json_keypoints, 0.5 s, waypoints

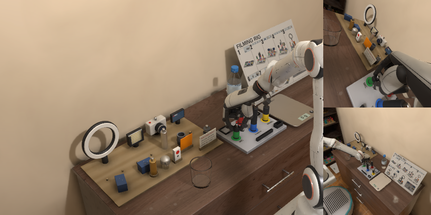R 557 -171 871, 1 0 -100, 86 51 1, 7, tips 14 46 176, 28 86 178, 10 63 100, -14 58 89, -31 57 80. Base. Camera -320 829 1862, 67 -49 -55, -62 -78 -7
{"arm": {"points": [556.5, -171.9, 990.6, 545.5, -178.2, 870.5, 568.7, -164.6, 870.7], "thumb": [14.0, 46.3, 176.2], "index": [27.5, 85.9, 177.7], "middle": [9.7, 63.0, 99.7], "ring": [-13.7, 58.1, 88.7], "little": [-30.7, 57.2, 79.9]}, "base": [0.0, 0.0, 0.000]}

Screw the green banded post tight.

{"arm": {"points": [556.5, -171.6, 990.6, 542.4, -179.9, 870.5, 571.7, -162.9, 870.7], "thumb": [21.8, 41.0, 175.7], "index": [22.4, 91.5, 177.1], "middle": [9.6, 62.8, 98.8], "ring": [-13.7, 58.1, 88.8], "little": [-30.4, 57.2, 80.0]}, "base": [-0.3, -0.4, 0.000]}
